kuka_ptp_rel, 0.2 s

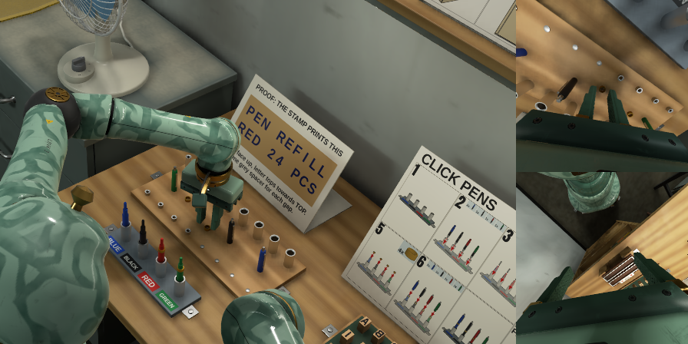R joints 127 12 -97 113 144 -95 125, 349 7 243, 0 0 -100, 0 100 0, 110. L joints 54 85 -60 92 113 -90 83, 401 553 41, -1 0 -100, -77 64 1, 22. Torso joints 291. Base. Camera 166 -478 1159, 22 70 -68, 97 -21 10

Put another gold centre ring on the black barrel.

L: PTP_REL {A1 -0.89, A2 -0.55, A3 -0.42, A4 -0.76, A5 -0.98, A6 1.70, A7 -0.91}
